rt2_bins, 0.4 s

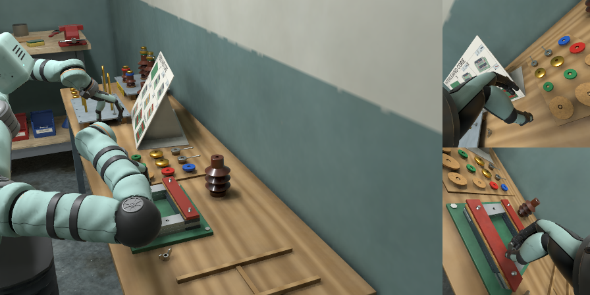R 436 -79 904, -1 -1 -100, 94 34 -1, 8, tips 13 26 105, 18 44 105, 4 49 106. L 453 365 951, 0 0 -100, -97 -25 0, 53, tips 13 -7 104, 17 -72 105, 3 -72 105. Base. Camera 250 -1147 1493, 34 85 -40, 93 -37 -2

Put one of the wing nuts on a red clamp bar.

0 133 201 129 128 128 77 255 128 128 128 128 128 128 128 128 128 128 128 128 128 128 128 87 128 128 128 128 128 128 128 128 128 128 128 128
